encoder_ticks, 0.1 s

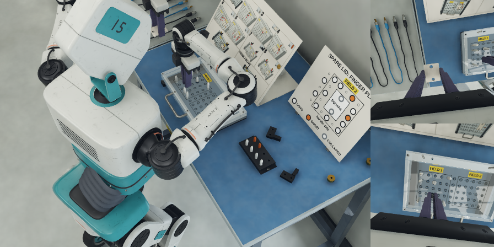R joints 98 9 -91 89 -82 90 -79, 428 24 55, 0 0 -100, -36 -93 0, 8. L joints 102 41 -86 84 -82 103 -157, 514 242 128, 0 0 -100, -36 -93 0, 47. Torso joints 291. Base. Camera -398 -762 1402, 41 40 -82, 66 -75 -4
3166,2148,1010,3061,1116,3073,1152,8,3211,2516,1066,3002,1117,3218,259,47,291,0,0,2048

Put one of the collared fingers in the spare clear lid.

3171,2148,1014,3060,1120,3078,1151,0,3211,2516,1066,3003,1117,3217,259,37,291,0,0,2048
